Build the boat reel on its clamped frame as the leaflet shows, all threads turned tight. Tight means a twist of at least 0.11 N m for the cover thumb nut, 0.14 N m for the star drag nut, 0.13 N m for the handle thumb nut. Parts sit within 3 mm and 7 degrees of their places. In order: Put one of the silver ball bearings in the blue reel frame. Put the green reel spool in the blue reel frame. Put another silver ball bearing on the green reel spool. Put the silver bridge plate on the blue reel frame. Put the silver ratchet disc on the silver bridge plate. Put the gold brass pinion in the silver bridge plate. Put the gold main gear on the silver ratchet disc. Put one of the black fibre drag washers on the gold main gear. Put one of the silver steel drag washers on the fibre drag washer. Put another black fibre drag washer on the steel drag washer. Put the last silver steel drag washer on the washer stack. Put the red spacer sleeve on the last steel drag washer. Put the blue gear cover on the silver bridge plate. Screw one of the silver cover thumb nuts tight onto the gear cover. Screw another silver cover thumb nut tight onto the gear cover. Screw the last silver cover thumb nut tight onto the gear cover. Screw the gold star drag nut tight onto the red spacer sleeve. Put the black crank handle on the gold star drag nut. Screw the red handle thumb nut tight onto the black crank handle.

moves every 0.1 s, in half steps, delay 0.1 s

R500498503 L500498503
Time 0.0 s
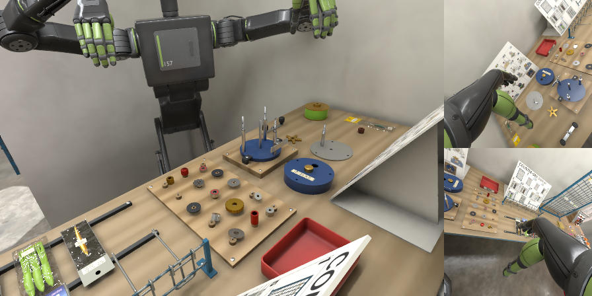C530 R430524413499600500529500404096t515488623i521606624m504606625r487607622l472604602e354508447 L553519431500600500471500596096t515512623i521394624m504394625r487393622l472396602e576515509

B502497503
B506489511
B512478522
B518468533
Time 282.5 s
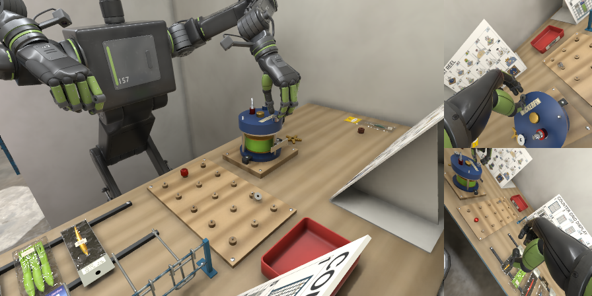C530 R430544366500600499592499460014t518527606i518567608m506543574r490540566l478539560e333511371 L531562404499600500434499575019t515470624i523436625m507436625r490459566l478461559e534502497

L497496500500386500500
L496498501500386500500
L496500501500386500500e452490399
L497504502501384502500
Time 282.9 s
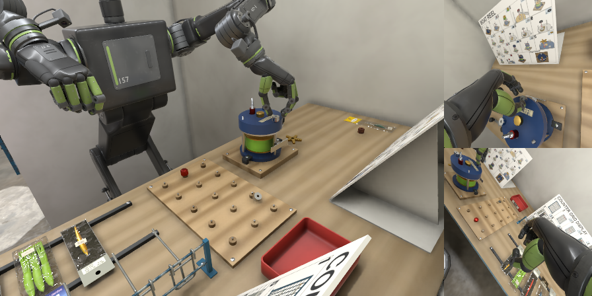C530 R430544366500600500592499460014t518527606i518567608m506543574r490540566l478539560e333511371 L531562403500600499400500501019t515470624i523436625m507436625r490459566l478461559e529499479

L498506504503384500500e446508408
L498512504503386500500e447516417
L497510502500392500500e458532429
L497508502500430500500e477530458
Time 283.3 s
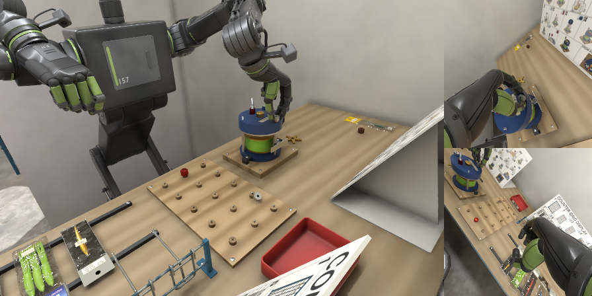C530 R429544366500600500592499460014t518527606i518567608m506543574r490540566l478539560e333511371 L531564403500600500434500425019t515470624i523436625m507436625r490459566l478461559e518501460

L500504503500472500500
L501498504
hold
hold
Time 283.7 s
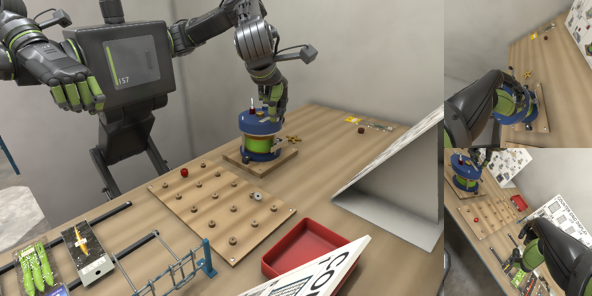C530 R430544366500600500592499460014t518527606i518567608m506543574r490540566l478539560e333511371 L531565403500600500452500412019t515470624i523436625m507436625r490459566l478461559e515504454

hold
L500498500500506500500t500495500i500503500m500504500
L500498503500514500500
L500498503500524500500i500503500m500504500
L500498503498538501500t500501500i500503500m500504500
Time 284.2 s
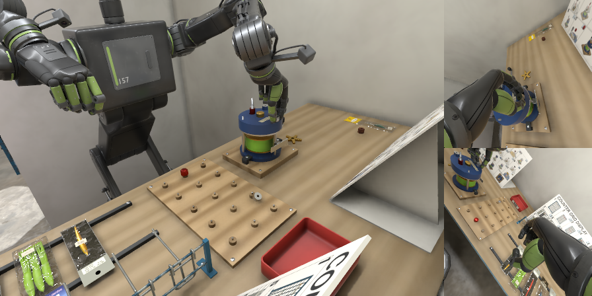C530 R430544366500600500592499460014t518527606i518567608m506543574r490540566l478539560e333511371 L530565403500600500448500415014t515467624i523438625m507439625r490459566l478461559e515504455

L501498504498566501500t500501500i500503501m499500500
L502498503500594500500t500497499i500499500m500501499e528466556
L502498503500608500500t501490497i499502499m500503498r500500498l501500499
L501496504500610500500t501484495i499504497m500506497r500500497l501500497
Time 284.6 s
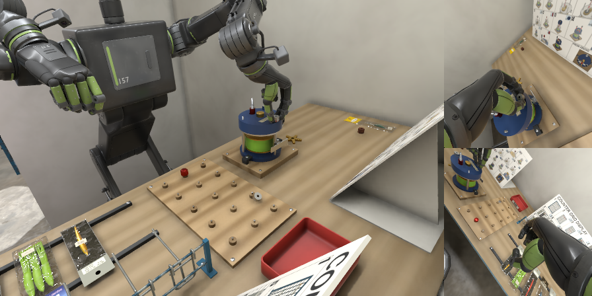C530 R430544366500600500592499460014t518527606i518567608m506543574r490540566l478539560e333511371 L531565403500600499414500449013t515468625i524440626m506440625r490459566l478461559e520499463

L502496503500610500500t500483495i499506498m499507498e540490585
L504496505500610500500r500500497l501500497
L506496505500610500500t499485495m500506498r500500497e539510598
L508498504500608500500m500506497l500500498e537522595
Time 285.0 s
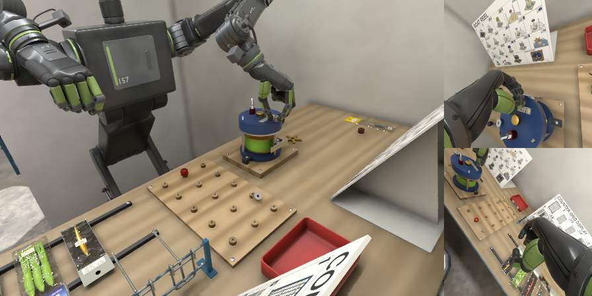C530 R429544366500600500592499460014t518527606i518567608m506543574r490540566l478539560e333511371 L530565403499600500404499529009t517465624i523441624m506441625r490459563l479461556e528497481

L508498504498598501500t497485494r500500497l500500498e529530580
L508498504498588501500e521532564
L508498501498582501500r500499497l500499498e516530545
L508498501498578501500
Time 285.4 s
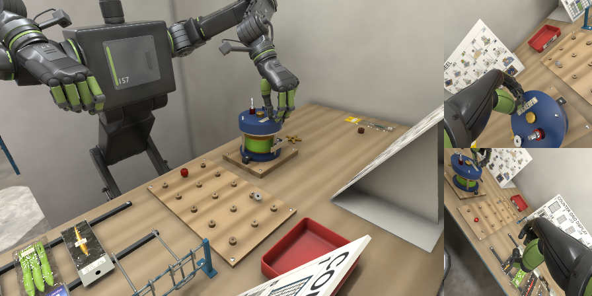C530 R429544366500600500592499460014t518527606i518567608m506543574r490540566l478539560e333511371 L530565403500600501451499587008t518465624i523441625m506441625r491460559l479460554e534502498

L508498501498574501500
L508500501500574500500t496486495r499499498l500499499
L508500501501574502500
L507500500500574503500
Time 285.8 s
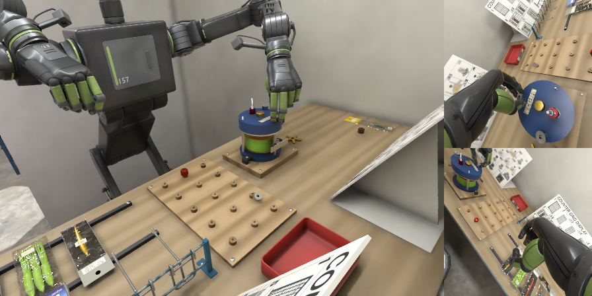C530 R429544366501600500592499460014t518527606i518567608m506543574r490540566l478539560e333511371 L530565403501600500506500600008t518465624i523441625m506442624r490459557l479459552e537510502

L507500500500580503500t494486495r500499499l500499499
L507500500501590502500
L506502498501600502500
L503502498501606502500
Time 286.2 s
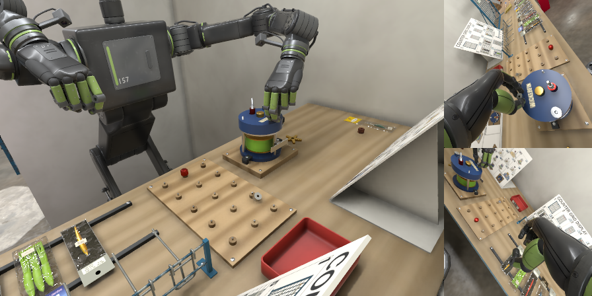C530 R429544366500600499592499460014t518527606i518567608m506543574r490540566l478539560e333511371 L531565403501600500563500578009t517464624i523440625m506441625r490457556l478458551e538519493

L502502499502610503500e458510377
L500502497502610503500
L499500498502594503500
L497500500501552502500t496489496i499507498m500508497
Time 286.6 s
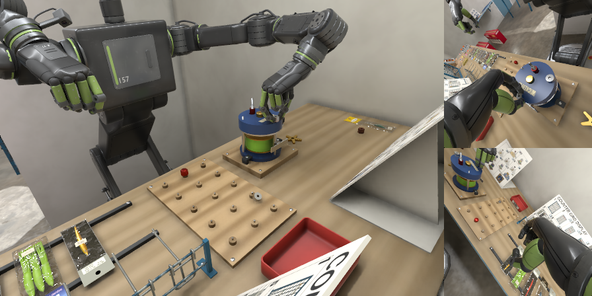C530 R430544366500600499592499460014t518527606i518567608m506543574r490540566l478539560e333511371 L532565403500600499600500508009t515463624i524440625m506440625r490457556l478458551e530522469

hold
hold
hold
L497500500503492500500t498493498i499503499m500505499
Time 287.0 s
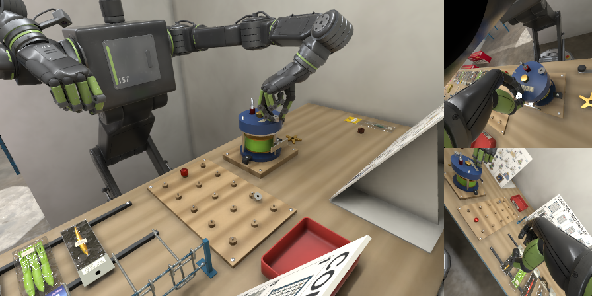C530 R430544366500600500592499460014t518527606i518567608m506543574r490540566l478539560e333511371 L532565403500600499599500485009t515464624i524441625m506440625r490457556l478458551e525522462

L497498500503476500500t500499500i500501500m500501500
L500494500500440500500t500502500i500498500m500498500e539496563
L503490500499404498500t500503500i500496500m500496500
L502486503498388501500e551484624
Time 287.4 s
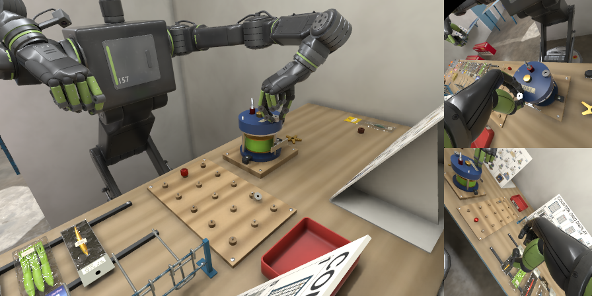C530 R430544366500600500592499460014t518527606i518567608m506543574r490540566l478539560e333511371 L531564402501600500600499506011t515465624i524439625m506439625r490457556l478458551e529522468

L501484504498384501500m500499500
L499488506500392503500
L498492504497398502500
L498498501497406502500t500502500m500499500r500502503l500501501e501458563
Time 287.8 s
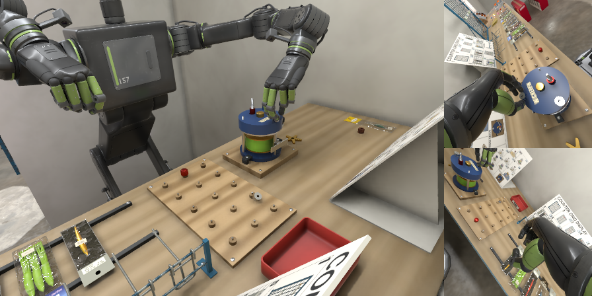C530 R430544366500600500592499460014t518527606i518567608m506543574r490540566l478539560e333511371 L532562403501600501565499576016t514468624i524436625m506436625r490457556l478458551e537518492

L498498501498416501500r500502506l501502505
L497496502498422501500t501502500r500501505l501503505
L497496502498424501500t501502500r500500503l501502505e487448509
L498496501500424500500m501500500r500500502l500500503
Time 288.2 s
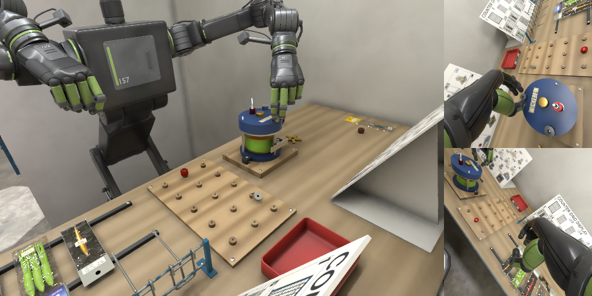C530 R430544366500600500592499460014t518527606i518567608m506543574r490540566l478539560e333511371 L531562403500600500505500600019t515469624i524436625m506436625r490459561l479460555e537508502

L498496501499422498500r500500502l500500503e491478481
L498498501499414498500r500500502e500510470
L498498501498404501500r500500502
L498496501498396501500r500500502l500500501
